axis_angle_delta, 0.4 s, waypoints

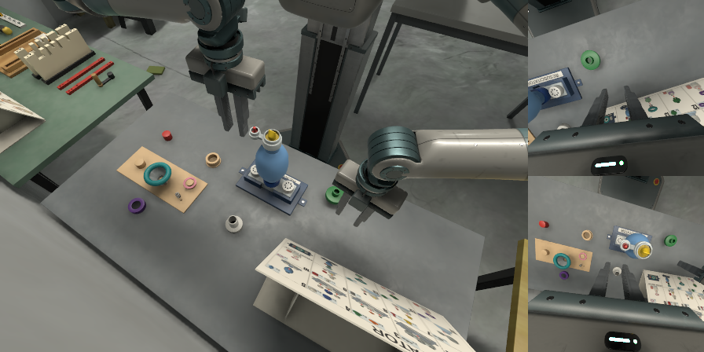R 483 -3 294, 0 0 -100, -11 99 0, 28. L 458 300 121, 0 0 -100, 12 99 0, 39. Base. Camera 767 260 713, -43 -29 -86, -53 85 -2

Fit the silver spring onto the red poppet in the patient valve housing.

right position: 8.2 -10.2 -9.9; rotation: -0.01 -0.01 1.00 12.5
left position: 0.0 0.0 0.0; rotation: 0.99 0.16 -0.02 0.1
base: 0.0 0.0 0.0
